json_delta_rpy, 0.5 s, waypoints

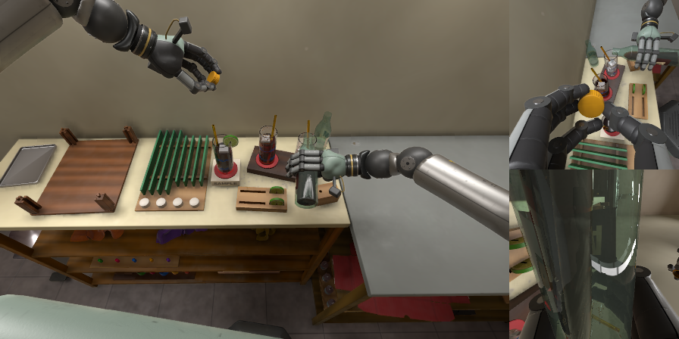R 569 -31 174, 1 96 -26, -7 26 96, 0, tips 0 -7 141, 23 -1 142, 0 5 145, -23 -1 141. L 655 196 380, 32 -67 -67, -95 -20 -25, 25, tips 0 18 144, 23 -15 146, 0 -25 146, -23 6 140. Base. Head 8 52. Camera 132 11 722, 61 9 -79, 14 -99 0

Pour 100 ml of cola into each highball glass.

{"right": {"position": {"x": 0.3, "y": 0.4, "z": 15.5}, "rotation": {"roll": -0.1, "pitch": 6.6, "yaw": -0.1}, "thumb": {"thumb_x": 0.0, "thumb_y": 23.2, "thumb_z": -14.3}, "index": {"index_x": 0.0, "index_y": -8.0, "index_z": -3.3}, "middle": {"middle_x": 0.0, "middle_y": -14.0, "middle_z": -6.8}, "ring": {"ring_x": 0.0, "ring_y": -7.4, "ring_z": -3.0}}, "left": {"position": {"x": -0.8, "y": -0.1, "z": 0.5}, "grip": 0.08, "thumb": {"thumb_x": 0.0, "thumb_y": -21.9, "thumb_z": -10.1}, "index": {"index_x": 0.0, "index_y": 15.7, "index_z": -6.9}, "middle": {"middle_x": 0.0, "middle_y": 19.4, "middle_z": -6.3}, "ring": {"ring_x": 0.0, "ring_y": 0.1, "ring_z": 0.0}}, "head": {"pan": 0.2, "tilt": -0.1}}
